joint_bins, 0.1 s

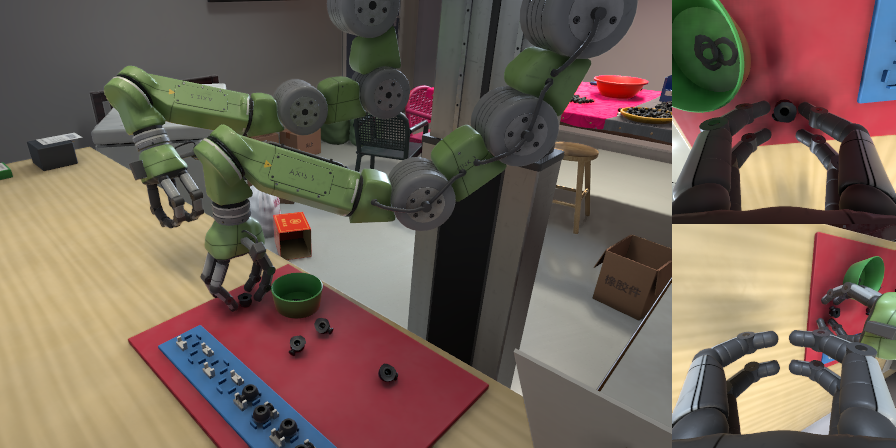R joints 27 -14 85 35 136 158 2, 462 -287 109, -2 43 -90, -2 90 44, 10, tips 18 -13 131, 18 13 131, -18 13 131, -18 -13 131. L joints -41 21 18 71 54 -140 -92, 452 -131 26, 0 0 -100, 99 -13 0, 30, tips 18 23 147, 18 -23 146, -18 -23 146, -18 23 146. Torso joints 691. Base. Camera 808 474 508, -62 -64 -45, -72 70 0

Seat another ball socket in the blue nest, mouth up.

128 128 128 128 128 128 128 20 128 128 128 128 128 128 128 128 128 128 128 128 128 128 128 128 128 128 127 42 128 126 128 128 132 128 128 130 128 128 126 128 128 128 128 128
